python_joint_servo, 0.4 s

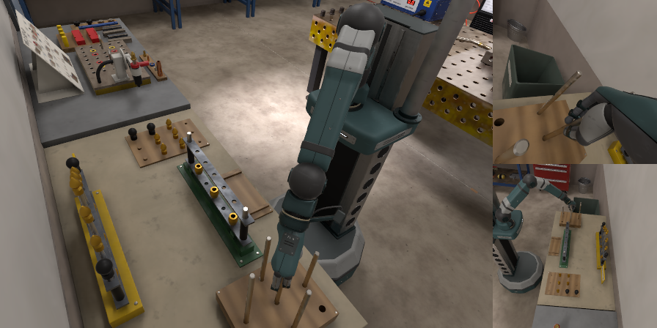R joints -33 43 91 10 0, 600 372 169, 0 0 -100, 84 55 0, 4, tips 15 35 124, 24 52 125, 6 55 125. Torso joints 628. Base. Camera 881 586 837, -43 -59 -69, -83 55 5
arm.servo_j([-0.580, 0.750, 1.580, 0.166, 0.000])
arm.gripper.move(0.004)
arm.move_thumb(0.015, 0.035, 0.124)
arm.move_index(0.024, 0.052, 0.125)
arm.move_middle(0.006, 0.055, 0.125)
torso.move(0.628)
base.move(0.000, 0.000, 0.000)

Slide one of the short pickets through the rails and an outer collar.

arm.servo_j([-0.580, 0.727, 1.580, 0.188, 0.000])
arm.gripper.move(0.000)
arm.move_thumb(0.016, 0.042, 0.122)
arm.move_index(0.023, 0.049, 0.124)
arm.move_middle(0.006, 0.051, 0.123)
